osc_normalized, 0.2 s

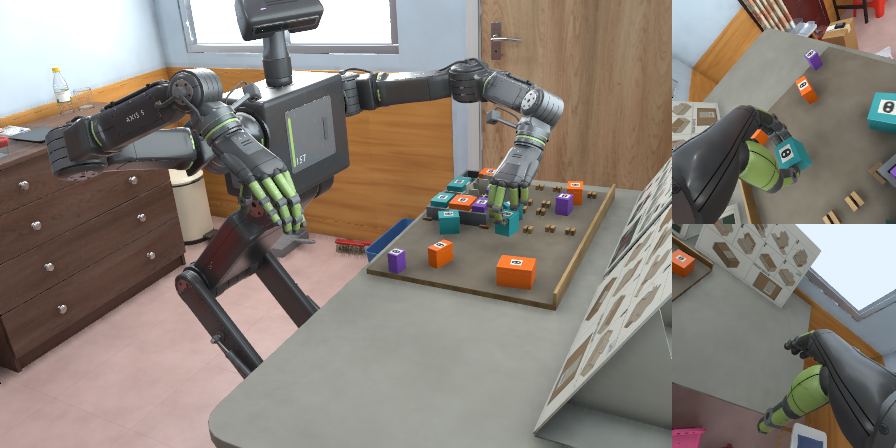R 378 -442 251, 0 0 -100, 100 0 0, 96, tips 15 -12 123, 21 106 124, 4 106 125, -13 107 122, -28 104 102. L 558 45 89, 0 0 -100, 11 99 0, 35, tips 15 -22 124, 24 -72 125, 6 -73 125, -10 -40 62, -21 -39 56. Camera 1075 -1122 658, -58 70 -41, 79 60 -10

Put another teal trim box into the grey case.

[0.000, 0.000, 0.000, 0.000, 0.000, 0.000, -1.00, 0.000, 0.000, 0.000, 0.000, 0.000, 0.000, 0.000, 0.000, 0.000, 0.000, 0.000, 0.000, 0.000, 0.000, 0.000, -0.149, 0.097, 0.123, 0.001, 0.000, -0.251, 0.57, 0.000, 0.000, 0.000, 0.000, 0.000, 0.000, 0.000, 0.000, 0.000, 0.000, 0.001, -0.010, 0.000, 0.000, 0.000]
